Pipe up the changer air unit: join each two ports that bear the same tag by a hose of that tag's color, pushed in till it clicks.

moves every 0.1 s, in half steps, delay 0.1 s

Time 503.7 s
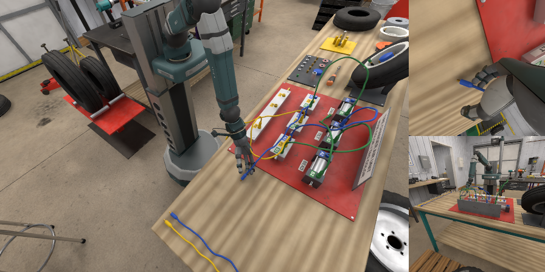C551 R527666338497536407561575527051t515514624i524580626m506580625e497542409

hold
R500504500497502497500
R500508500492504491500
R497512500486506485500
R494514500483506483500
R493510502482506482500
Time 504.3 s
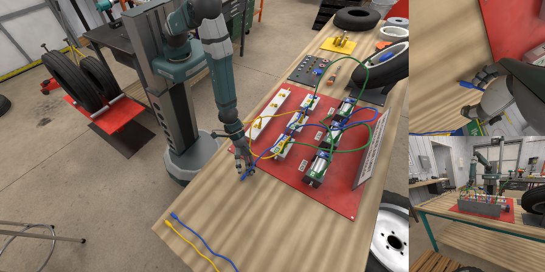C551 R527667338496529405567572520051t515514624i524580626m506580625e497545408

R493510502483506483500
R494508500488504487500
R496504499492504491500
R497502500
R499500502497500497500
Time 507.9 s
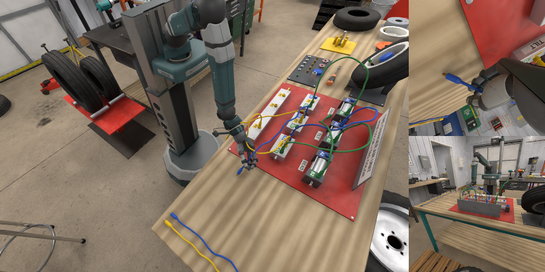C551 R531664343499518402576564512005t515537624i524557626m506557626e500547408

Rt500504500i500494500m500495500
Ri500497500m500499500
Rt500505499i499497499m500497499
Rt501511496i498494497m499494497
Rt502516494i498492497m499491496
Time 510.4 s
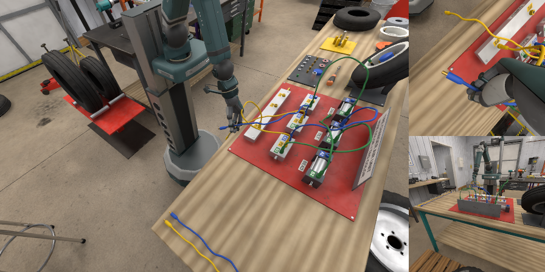C551 R518643375483563424568563537000t515544624i524550625m506549625e484513438

R496462551517510504500
R495466549516508503500
R496468544515508505500
R498476533510506503500
R500484521507504504500
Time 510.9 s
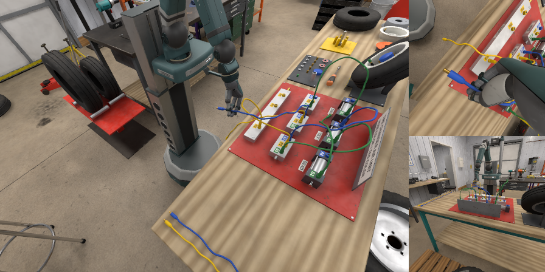C551 R516633389475573436569560541000t515544624i524550625m506549625e478507450

R499492510
R500498503
R500500500500500500500
hold
R500500500
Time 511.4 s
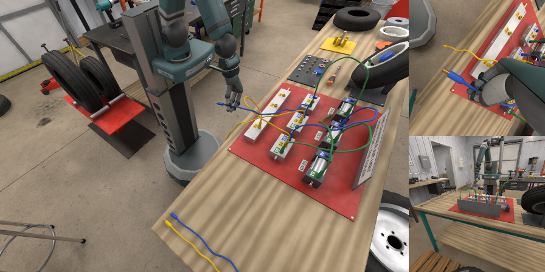C551 R516631392473574439569559542000t515544624i524550625m506549625e477506452

R502498501
R503482505498500499500
R508464509497500495500
R513442516495500493500
R517428520494498492500
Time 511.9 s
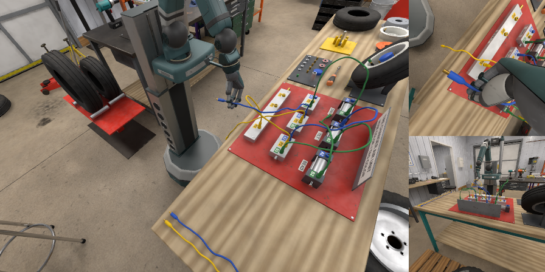C551 R517626393475574438570559541000t515544624i524550625m506549625e474504455

R520424523494496492500
R522426527495496490500
R527436539497496492500
R532450551499492492500
R538470564501488493500
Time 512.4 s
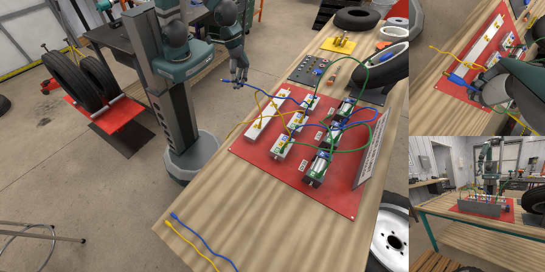C551 R523608401483573434573555541000t515544624i524550625m506549625e462502470

R540486571503486497500
R540500573504484498500
R541510575504484498500
R540514576506484500500
R540514576506484500500
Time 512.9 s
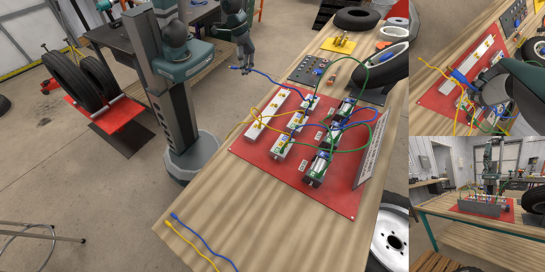C551 R533606419494575434568551552000t515544624i524550625m506549625e456502475

R537512574506484500500
R534510565504486498500
R527508552503488500500
R519506537503492500500
R510504522
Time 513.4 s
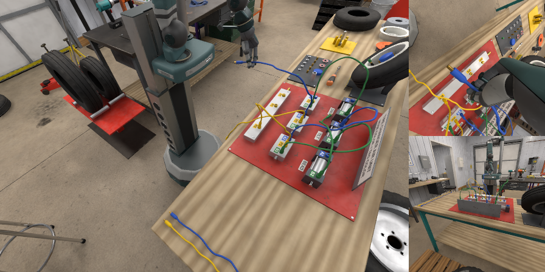C551 R541608434502577436561550561000t515544624i524550625m506549625e457502473

hold
hold
hold
hold
hold
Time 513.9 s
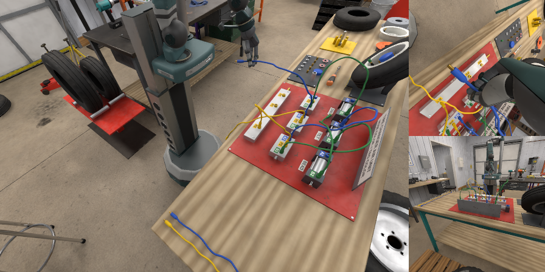C551 R542609436503577437561549562000t515544624i524550625m506549625e458502473

hold
hold
hold
hold
R499504502500498503500
R496522507502498507500
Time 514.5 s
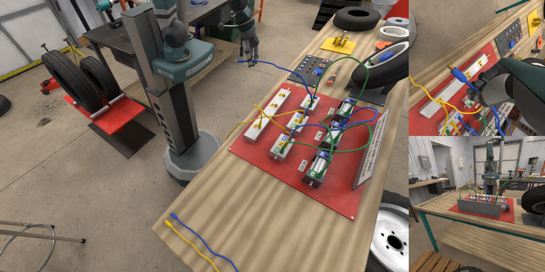C551 R542609436503577437561549562000t515544624i524550625m506549625e458502473

R491546516505498512500
R487570528508498518500
R483588535510498522500
R480598536509496523500
R481602534507496522500
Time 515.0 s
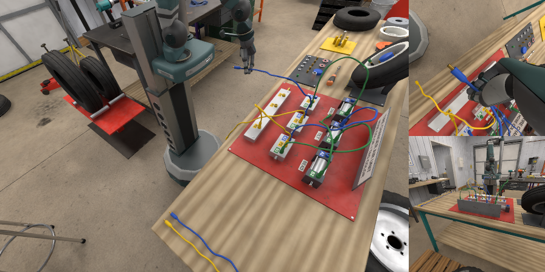C551 R539623441494580440553553566000t515544624i524550625m506549625e470502469

R484604531505496515500
R484604528504498511500
R485604524502498507500
R487604518
R488606514500500497500
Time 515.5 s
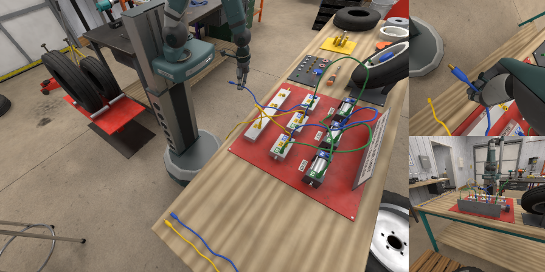C551 R534650448484581444544557570000t515544624i524550625m506549625e497511464

R490606512500502494500
R492604509498506487500
R498602506498510480500
R503590500498518472500
R510578495499524465500
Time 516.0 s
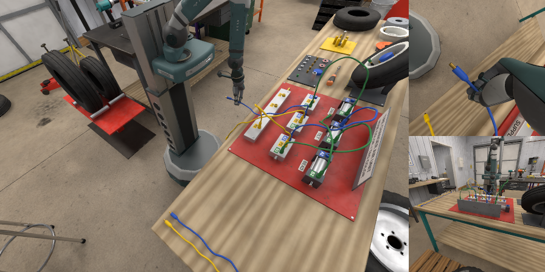C551 R532678450488582444551554567000t515544624i524550625m506549625e523531459

R515570489499528457500
R519566487500530450500
R520562486502528452500t501504498i499501500m500501499
R519556484501522459500t500488500i502513501m501515500
R515546486498512469500t500476501i501519500m501519500
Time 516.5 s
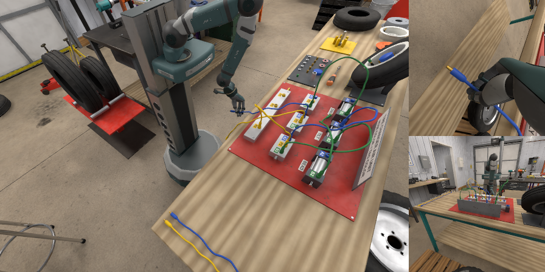C551 R536698447505583445581529551000t515544623i524551625m506550625e538560452

R512536489497506479500t500476501i500520500m501521500
R512528492496504483500i499514500m500514501
R511524493496502486500t500493500
R508520494498500490500
R505514497498500493500
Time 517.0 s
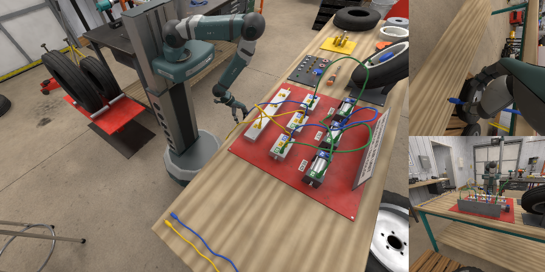C551 R540707444517580443589512544038t515520624i524573626m507574625e542578449

hold
R500502500
hold
hold
hold
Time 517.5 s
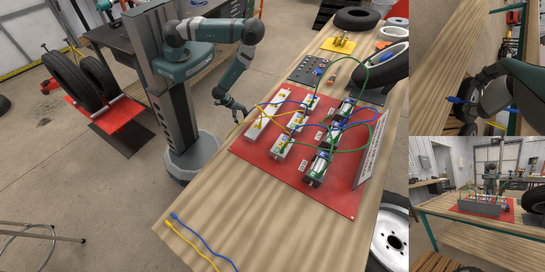C551 R541709444520579442589510544040t515519624i524574626m506574626e542582449

hold
hold
hold
hold
hold
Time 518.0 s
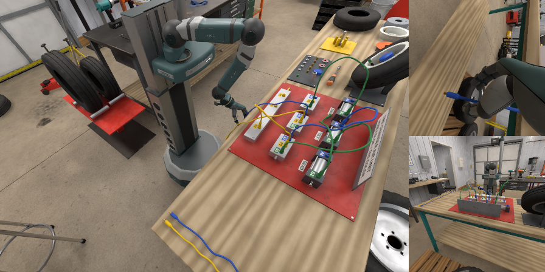C551 R541709444520579442589510544040t515519624i524574626m506574626e542582449

hold
hold
hold
hold
hold
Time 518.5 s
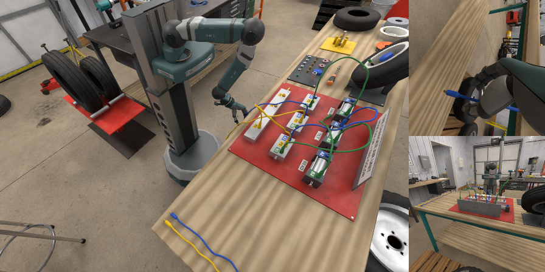C551 R541709444520579442589510544040t515519624i524574626m506574626e542582449

hold
hold
B499500500
B490500500
B476500500
B464500500
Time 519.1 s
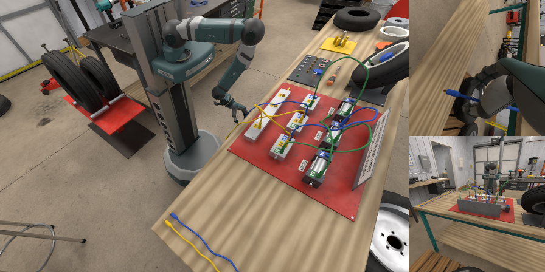C551 R540709444520579442589510544040t515519624i524574626m506574626e541582449

B463500500
B473500500
hold
hold
hold
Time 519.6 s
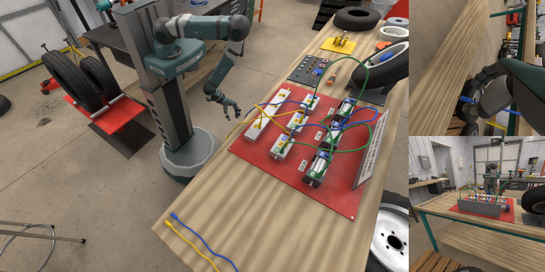C551 R528709454520579442589510544040t515519624i524574626m506574626e530582459

hold
hold
hold
hold
R508508494495498496500
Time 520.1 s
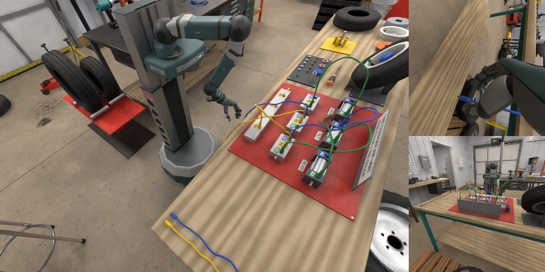C551 R529709453520579442589510544040t515519624i524574626m506574626e530582458

R516518487490494494500
R526530482485492490500
R531536479482492487500
R531532473483494489500
R527526471487496491500
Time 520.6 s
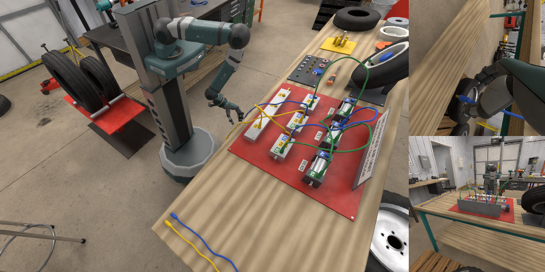C551 R534714450528571436588509548040t515519624i524574626m506574626e530590457

R521516473493500496500
R515508476498504499500
R511504481500504500500
R506502487
R504500493500502500500
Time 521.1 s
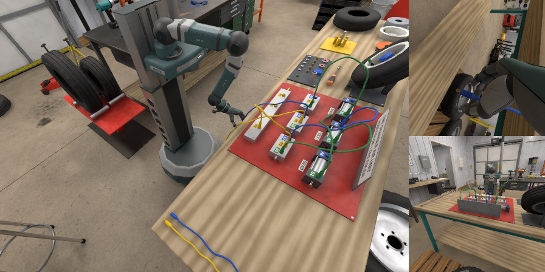C551 R539718443530566431588509546040t515519624i524574626m506574626e528595453

hold
hold
Rt500506500i500494500m500494500
hold
Ri500494500m500494500
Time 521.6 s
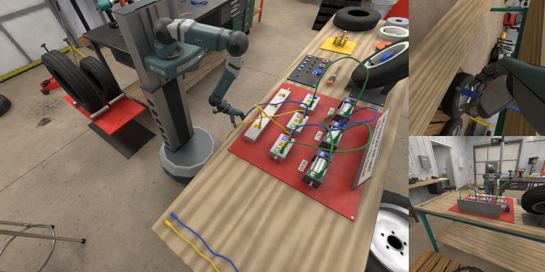C551 R540718442529566431589508546035t515521624i524571626m506572626e528595453

Rt500504500i500494500m500494500
Rt500504500i500494500m500494500
Rt500504500i500494500m500494500
Rt500504500i500494500m500494500
Rt500504500i500494500m500494500
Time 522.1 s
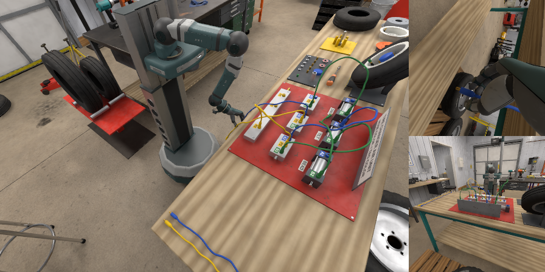C551 R540718442529566431589509546019t515528624i524562626m506563626e528595453

Rt500505500i500494500m500494500
Rt500505500i500494500m500494500
Rt500505500i500493500m500494500
Rt500501499i499497499m500498499
Rt501507498i498495498m500498498
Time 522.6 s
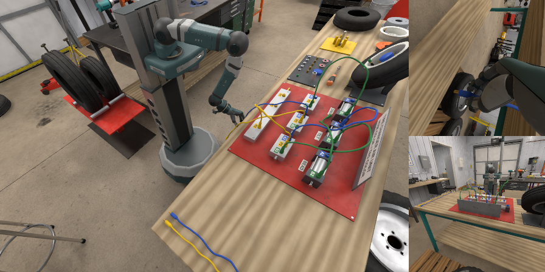C551 R540718442529566431589509546007t515532625i525555627m506554626e528595453

Rt501516495i497491496m499493496
Rt502520494i498489496m499492496
hold
Rt502515496i498490497m500494498
Rt502513496i498492497m500496498
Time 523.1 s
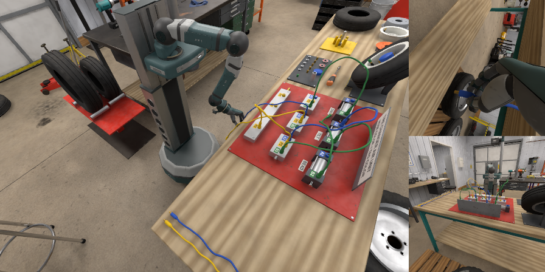C551 R540718442529566431589509546004t514534624i525554626m506551624e528595453

hold
Rm500495498
hold
R500496500t503515495i497491497
R499474502502500504500t503517495m499494497
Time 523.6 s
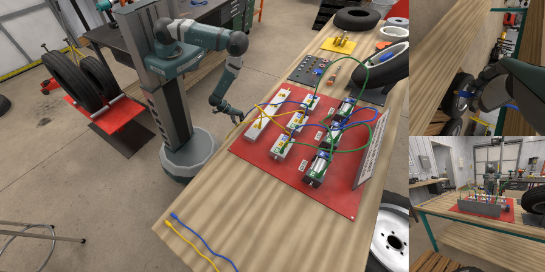C551 R540718442529566431589509546004t514533625i525554626m507551625e528595453

R499448502504500511500i497490497
R499418502506500518500
R499396502506500521500t503518494i497489496m499493497
R497386503507500522500t503521493i496488495m499492496
R497386503509500523500t504523492i496487495m499491496
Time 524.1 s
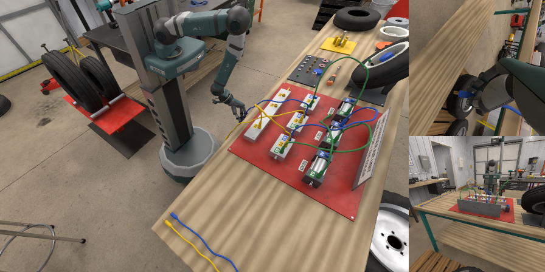C551 R539700443521572434587518547003t513534625i525553626m506551625e527573453

R496386502509500523500t504524491m500491495
R494384500509500523500
R497384500507500522500
R500386497507500519500
R505388491505502515500
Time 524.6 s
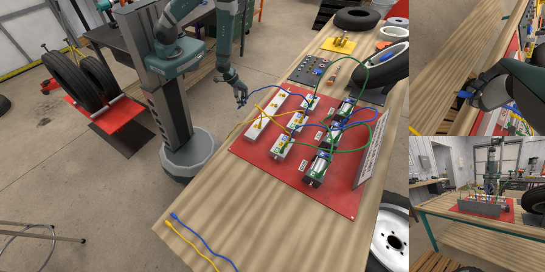C551 R538670444506580440581531549003t514534625i525553626m508551625e510532460

R509388484503506508500
R515390473500508497500
R520394464498510487500
R526400457494514479500
R532404451492514472500t503518494i497489496m498493497
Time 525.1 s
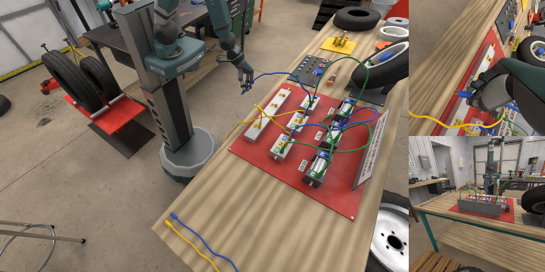C551 R541641439503580440585530544003t514534625i525553626m508551625e484511468

R534408448490514468500t503519494
R535412443489514467500t503518494
R541416440489512470500t503519494i496489496
R546420437489512472500
R550428435491512474500
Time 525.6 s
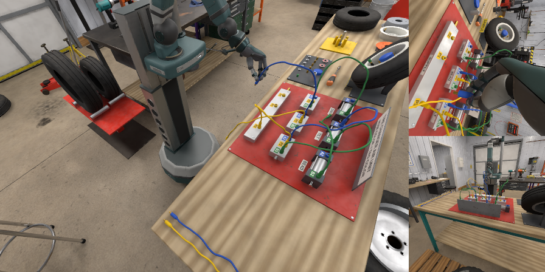C551 R552617424517572433595508532003t514534625i526553626m507551625e469505471

R554436430491510477500
R559442427490508481500
R562450424492508485500t503522492i496488495m499491495
R566456422495508488500t503524491i496487494
R569464422495506490500t504525491i495486495m498490495
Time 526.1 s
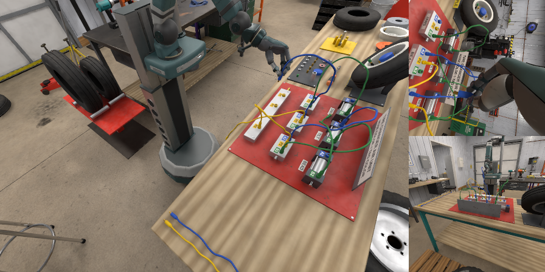C551 R568601405522564426597493523003t514534625i525553626m507550625e472506468

R572470422494506492500
R572478419495506493500
R573492418495506493500
R573510418495504493500
R570528421495504496500
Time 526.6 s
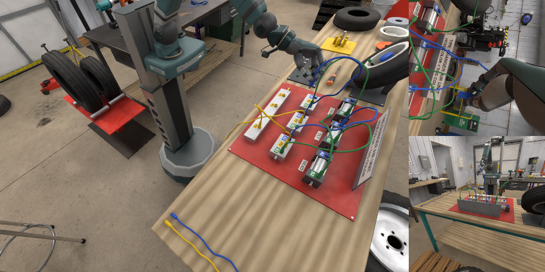C551 R586596384522560423597487518002t512534625i523553626m505549625e485514458

R565544424497504497500
R558562429498504496500
R553574435498504496500
R548582438
R542586444498502499500
